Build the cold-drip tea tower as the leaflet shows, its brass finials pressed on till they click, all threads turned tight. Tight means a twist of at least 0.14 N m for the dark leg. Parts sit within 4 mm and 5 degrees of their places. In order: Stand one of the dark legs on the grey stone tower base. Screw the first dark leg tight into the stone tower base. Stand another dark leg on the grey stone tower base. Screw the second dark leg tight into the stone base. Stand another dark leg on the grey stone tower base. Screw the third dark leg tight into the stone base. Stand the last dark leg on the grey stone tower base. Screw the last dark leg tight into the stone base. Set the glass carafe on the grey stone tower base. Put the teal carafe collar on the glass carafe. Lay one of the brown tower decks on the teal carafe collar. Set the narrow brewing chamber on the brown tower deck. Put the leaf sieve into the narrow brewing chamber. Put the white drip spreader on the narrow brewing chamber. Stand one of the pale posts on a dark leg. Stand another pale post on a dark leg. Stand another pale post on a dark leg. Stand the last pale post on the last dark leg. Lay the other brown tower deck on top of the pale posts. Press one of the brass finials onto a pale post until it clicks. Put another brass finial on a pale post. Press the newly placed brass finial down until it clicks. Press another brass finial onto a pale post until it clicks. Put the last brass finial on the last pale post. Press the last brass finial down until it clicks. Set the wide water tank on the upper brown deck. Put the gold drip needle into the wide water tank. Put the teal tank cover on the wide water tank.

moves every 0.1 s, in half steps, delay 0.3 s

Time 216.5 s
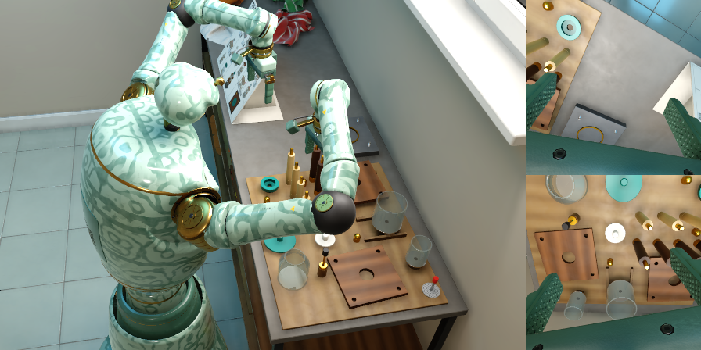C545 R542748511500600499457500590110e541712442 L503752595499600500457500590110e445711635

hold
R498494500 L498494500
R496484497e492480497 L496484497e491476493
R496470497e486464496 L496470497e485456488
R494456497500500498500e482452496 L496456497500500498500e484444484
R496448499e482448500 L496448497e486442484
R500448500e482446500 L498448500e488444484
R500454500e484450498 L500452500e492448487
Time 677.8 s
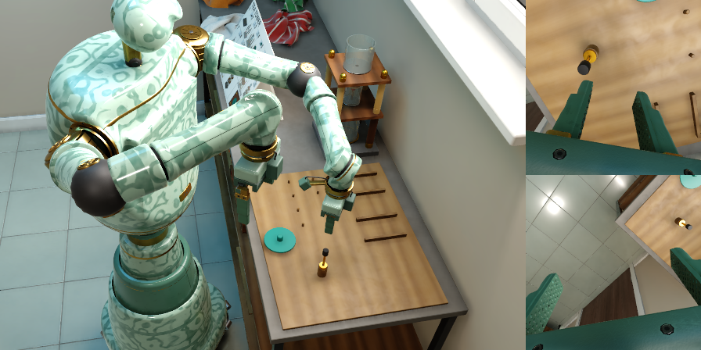C545 R502707444500600499539501592110e440664409 L551788491499600501538499592042e531720558

hold
L498502499
hold
hold
L498506499
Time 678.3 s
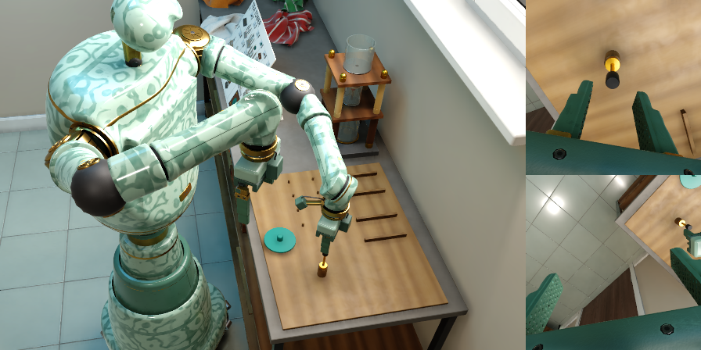C545 R502707444500600499539501592110e440664409 L550794486499600501541500591042e528723552

L496518499
L496530500498502499500
L497540501
L497538501
L498530499
L500516500
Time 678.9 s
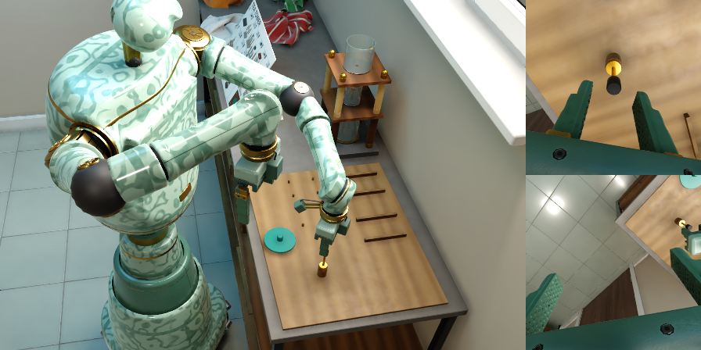C545 R502707444500600499539501592110e440664409 L550799486499600500542500591042e527727552

hold
L500500500
L500500500501500498465
hold
hold
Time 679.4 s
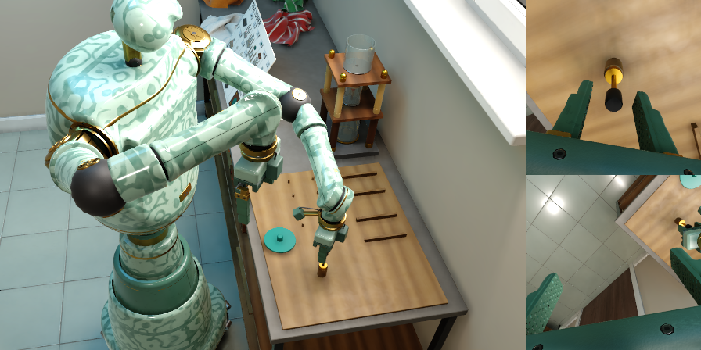C545 R502707444500600499539501592110e440664409 L549804486499600500542501591042e526729551

hold
hold
L497498501
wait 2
L500496500
L500490500
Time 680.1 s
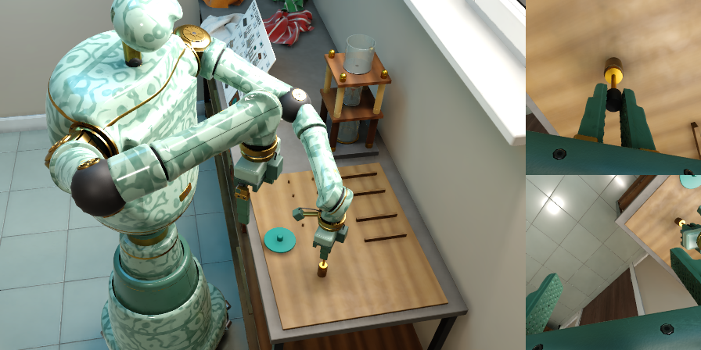C545 R502707444500600499539501592110e440664409 L549805486500600500542500591015e526729551

L500482500
L500470500
L499460502
L499464502
L500474500
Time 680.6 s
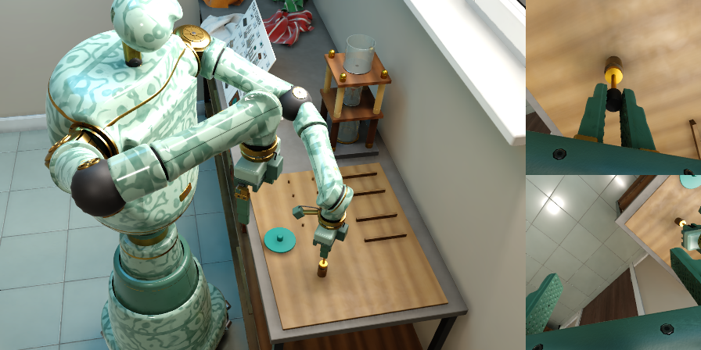C545 R502707444500600499539501592110e440664409 L549801485500600500542500591015e527728552

L498488499
hold
hold
hold
R497494501 L499494502
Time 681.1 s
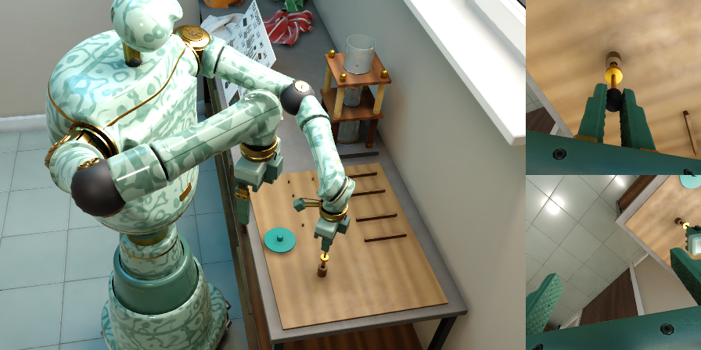C545 R502707444500600499539501592110e440664409 L549796485500600500542500591015e528725553

R497482501e497484501 L499480502e496490500
R497464501e497466503 L500462500e489480500
R497448501e495452507 L498448499e486470499
R497444501e495450509 L496444500e487468499
R499448502e497452507 L499448502e489468500
R499456502e498456506 L499458502e487470499
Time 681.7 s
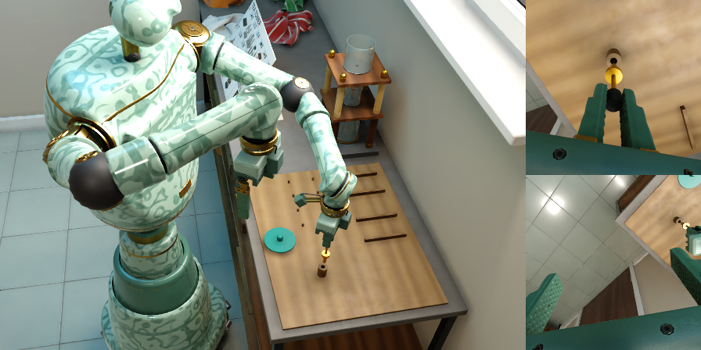C545 R502700444500600499539501592110e439658410 L549789485500600500542500591015e526721553

R500460500e497456503 L499460502e486470497
R500462500e497458503 L498462499e485472494
R500472500e500464500 L500470500e483478493
R500488500 Le487496495
L500498500
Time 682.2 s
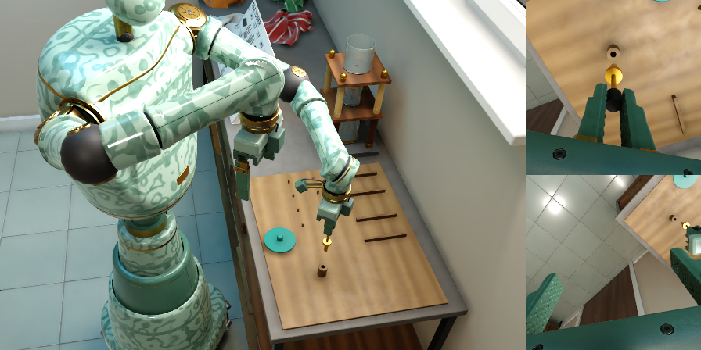C545 R502688444500600499539501592110e438646411 L549777486500600500542500591015e523713552

hold
hold
hold
L499490513500498500500
L502480527500494500500
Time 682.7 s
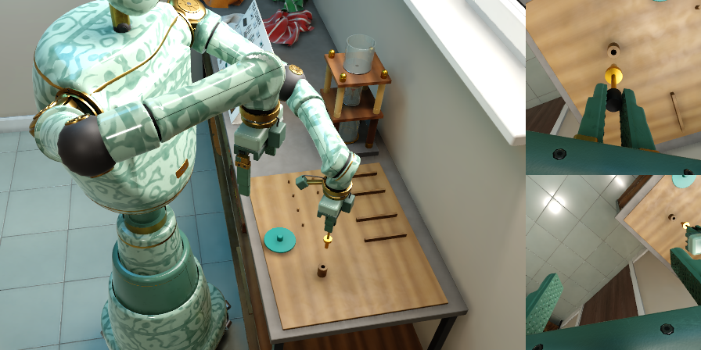C545 R502687444500600499539501592110e438644411 L550776485500600500542500591015e521712551

L511466549499490502500
L514452570499488502500
L516440586500486500500
L518434593502484501500
L519432595501484503500
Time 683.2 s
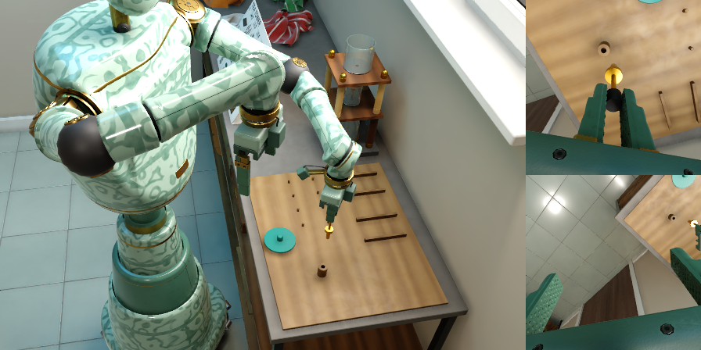C545 R502687444500600499539501592110e438644411 L551770495500600499537501593015e525710562

L519432595501484503500
L519434595501484503500
L518434597502484501500
L518432597502484501500
L517432595502482501500
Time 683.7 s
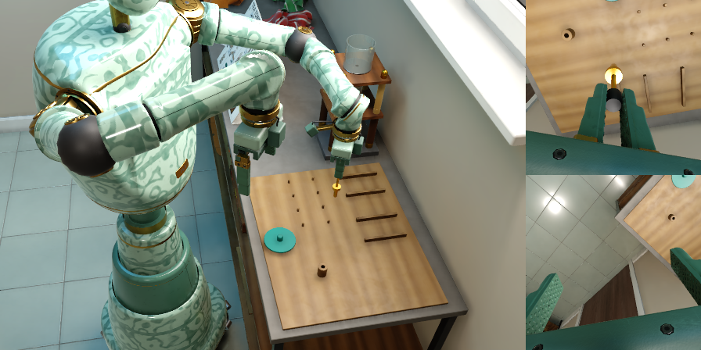C545 R502687444500600499539501592110e438644411 L556753519500600499523501597015e529700586

L517432595501482503500
L518432597499484502500
L518432597500484500500
L518432597502484501500
L519432595502484501500
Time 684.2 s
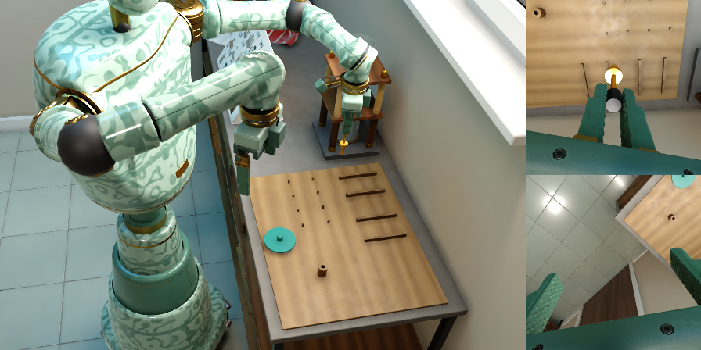C545 R502687444500600499539501592110e438644411 L561736543500600500509500600015e526690606

L519432595500482500500
L519432595500482500500
L518432597501484503500
L518432597501484503500
L519432595500482500500
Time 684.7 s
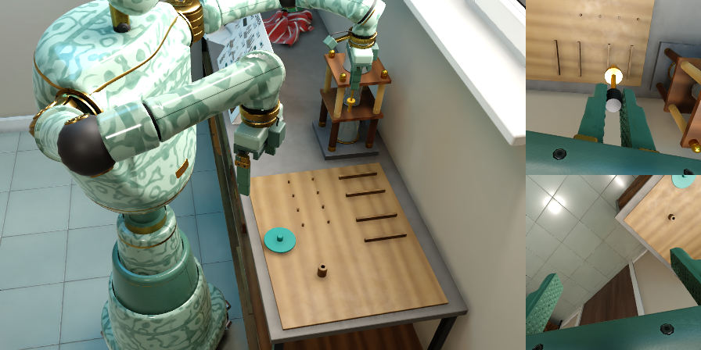C545 R502687444500600499539501592110e438644411 L566718568500600500494500600015e519681620

L519432595501482498500
L519432595502484501500e482460512
L518432597502484501500e482450508
L518434597500484500500e481450505
L518442602501482498500e485450501
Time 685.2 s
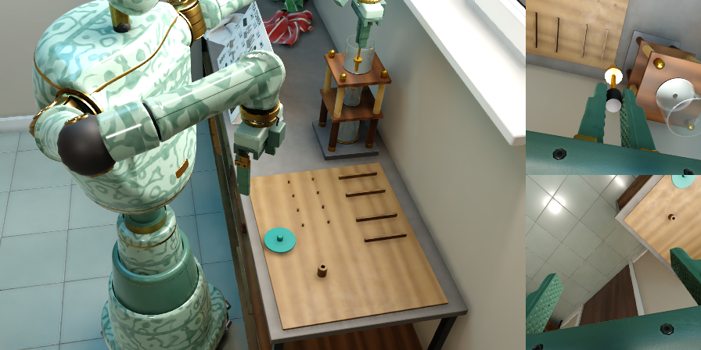C545 R502687444500600499539501592110e438644411 L571701592499600500479500598015e514672627

L520460604503482499500e491464495
L520496604503482499500
L519534595503482499500
L514574574502486501500
L511598549500492500500
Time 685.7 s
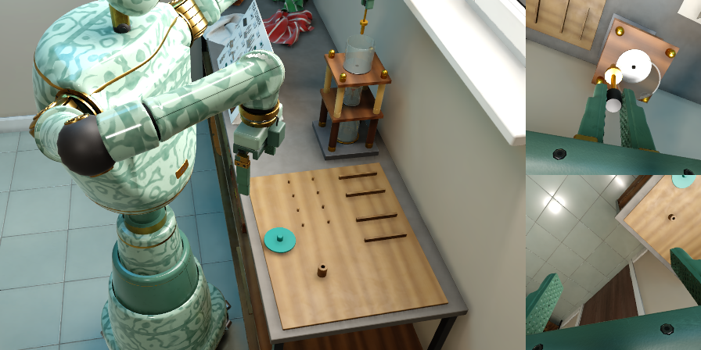C545 R502687444500600499539501592110e438644411 L577691618499600499464500593015e511663627

L505606530501496498500
L502600518
L501582509
L501562503
L500544500
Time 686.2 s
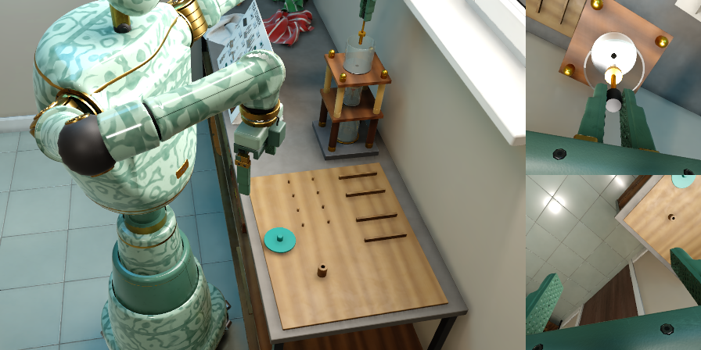C545 R502687444500600499539501592110e438644411 L579714630499600500458500591015e509675633

L498532499
L498518499500498500500
hold
hold
hold
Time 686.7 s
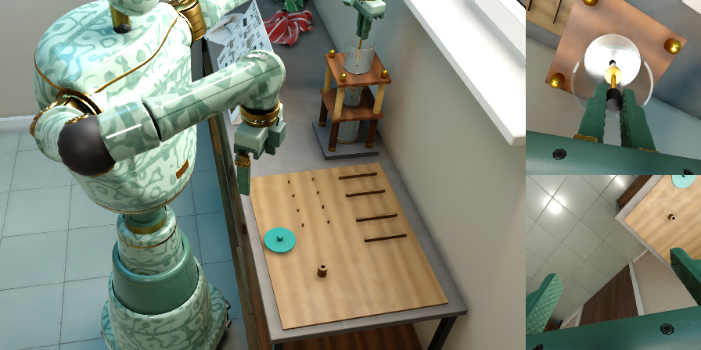C545 R502687444500600499539501592110e438644411 L579726631499600500457500590015e508679635

hold
L500502500
L500504500
L500506500
L500506500501500498500
L500506500
L500508500
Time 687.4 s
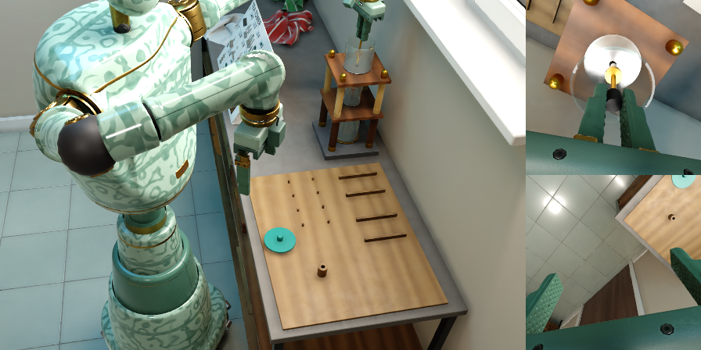C545 R502687444500600499539501592110e438644411 L579726631499600500457500590015e508679635

L500508500498502499500
L500510500
L500510500
L498510499
L498510499
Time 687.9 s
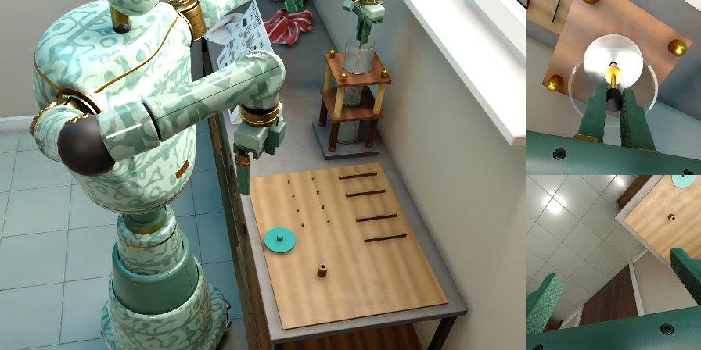C545 R502687444500600499539501592110e438644411 L580729631500600500458500591015e508680635

L498510499
L500510500
L499510502
L500510500
L498510499
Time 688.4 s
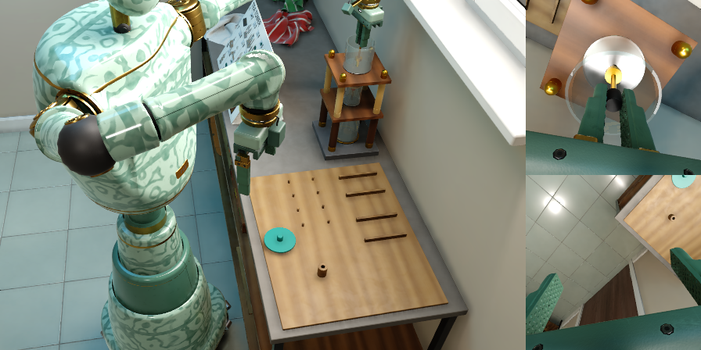C545 R502687444500600499539501592110e438644411 L580732631500600499458501591015e507681635

L498508499
L497508501
L500510500
L500510500
L500510500
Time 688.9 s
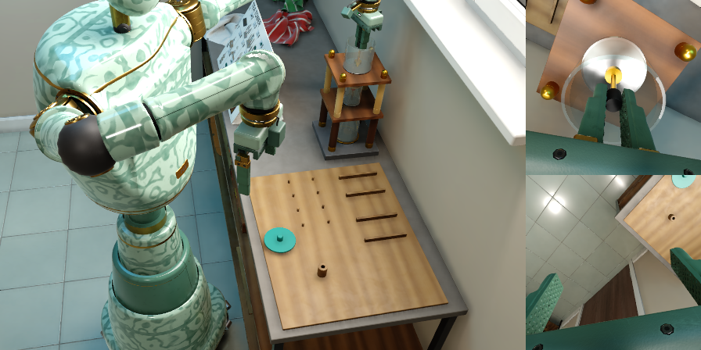C545 R502687444500600499539501592110e438644411 L580734631500600500458501591015e507682636

L498508499
L498504499
L500498500
hold
hold
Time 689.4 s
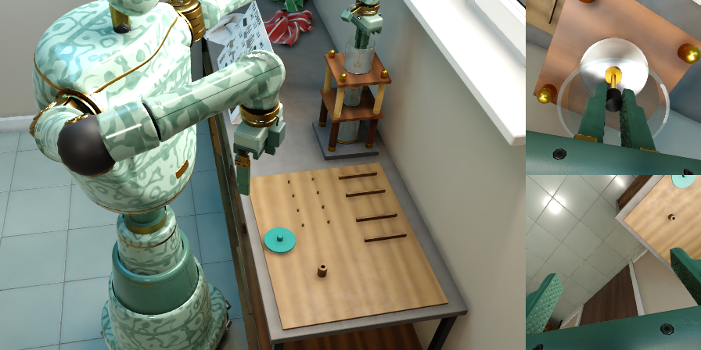C545 R502687444500600499539501592110e438644411 L580737631500600500458500591015e507683636

hold
hold
hold
L497500501500500500515
hold
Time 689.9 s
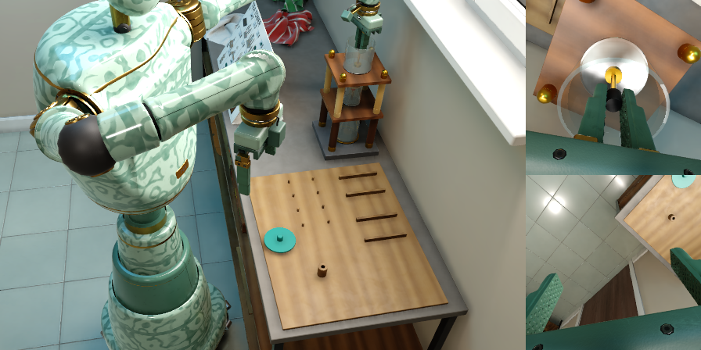C545 R502687444500600499539501592110e438644411 L580737631500600499458501591015e507683635

hold
L500498500
hold
hold
hold
L498486499
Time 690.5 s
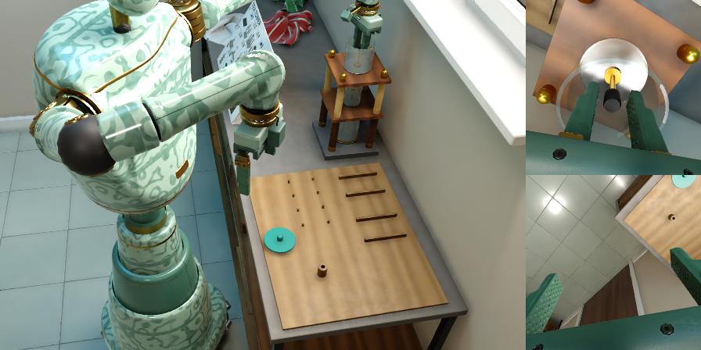C545 R502687444500600499539501592110e438644411 L580737631500600500458500591030e507683636

L498470499
L498442495
L495422485500504500500
L488424454502512501500
L480442424502522501500
L474476402500528500500
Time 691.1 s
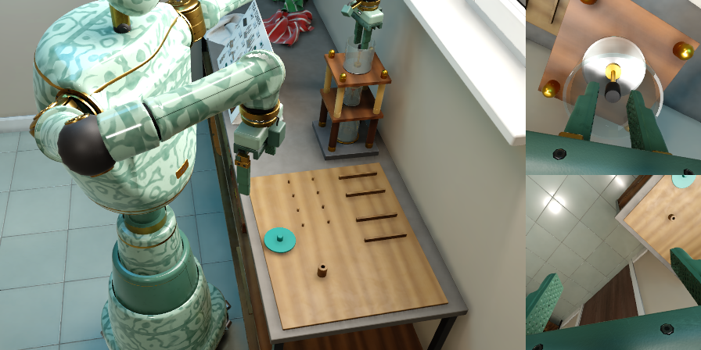C545 R502687444500600499539501592110e438644411 L580728630500600499458501591030e507680635

L472506395499532502503
L471538399499530502500
L470558405499528502504
L470570411499526502500
L469574413499526502500
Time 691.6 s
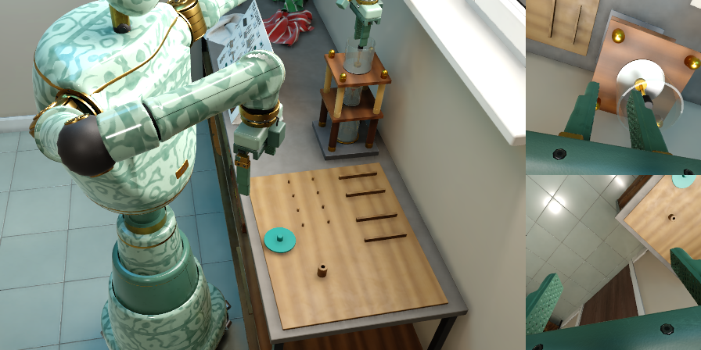C545 R502687444500600499539501592110e438644411 L574721609501600500479500598033e508679635

L467576414500526500500
L464576415498526499504e517514483
L464576417498524499500e519516479
L463576419498524499500e523518475
L461576418499524502500
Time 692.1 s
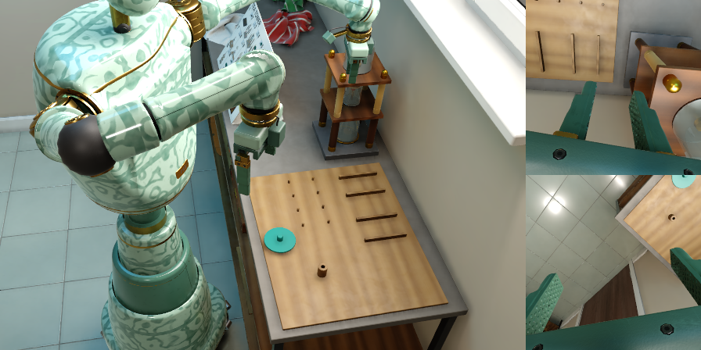C545 R502687444500600499539501592110e438644411 L566739586500600501501499600039e511683632

L458576419499524502504
L458574421498524499500
L457574423498524499500
L455572422498524499500
L453574422500524500500
